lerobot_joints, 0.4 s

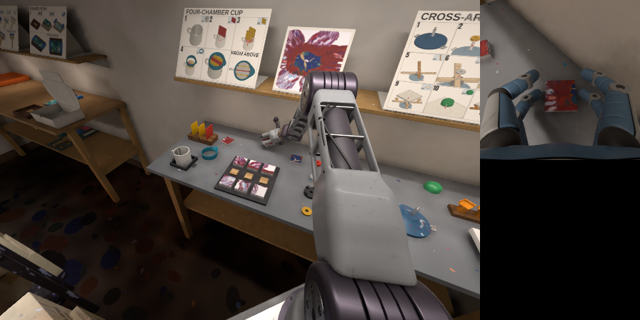R joints 28 67 73 -76 -27 141, 1063 -298 37, 79 8 -61, 11 -99 1, 63, tips 18 -40 147, 18 40 146, -18 40 146, -18 -40 146. Torso joints 445. Base. Head -20 40. Camera 276 161 625, 72 -26 -64, -35 -94 0
{"j1.pos": 27.9, "j2.pos": 67.1, "j3.pos": 72.9, "j4.pos": -75.7, "j5.pos": -27.0, "j6.pos": 141.3, "grip.pos": 50, "thumb_x.pos": 18.4, "thumb_y.pos": -39.6, "thumb_z.pos": 146.6, "index_x.pos": 18.4, "index_y.pos": 39.7, "index_z.pos": 146.4, "middle_x.pos": -18.4, "middle_y.pos": 40.0, "middle_z.pos": 146.4, "ring_x.pos": -18.4, "ring_y.pos": -39.8, "ring_z.pos": 146.5, "t1.pos": 444.6, "forward.pos": 0.0, "left.pos": 0.0, "turn_left.pos": 0.0, "pan.pos": -20.2, "tilt.pos": 40.0}

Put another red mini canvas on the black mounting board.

{"j1.pos": 27.9, "j2.pos": 67.9, "j3.pos": 72.5, "j4.pos": -74.7, "j5.pos": -27.1, "j6.pos": 140.3, "grip.pos": 41, "thumb_x.pos": 18.4, "thumb_y.pos": -32.9, "thumb_z.pos": 146.6, "index_x.pos": 18.4, "index_y.pos": 33.3, "index_z.pos": 146.4, "middle_x.pos": -18.4, "middle_y.pos": 33.6, "middle_z.pos": 146.5, "ring_x.pos": -18.4, "ring_y.pos": -33.4, "ring_z.pos": 146.5, "t1.pos": 444.6, "forward.pos": 0.0, "left.pos": 0.0, "turn_left.pos": 0.0, "pan.pos": -20.2, "tilt.pos": 40.0}
